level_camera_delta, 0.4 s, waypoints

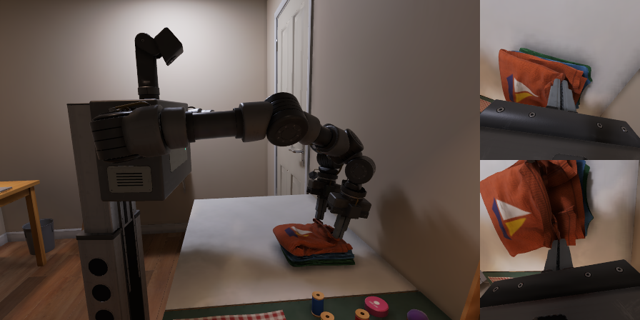R 288 370 745, -22 97 10, 97 21 8, 2. L 272 369 884, -20 97 -13, 98 21 7, 2. Base. Camera 468, 0 18 98, 100 2 0

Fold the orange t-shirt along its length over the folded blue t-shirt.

R521513502500500495501 L522514502501500496499 B500500500
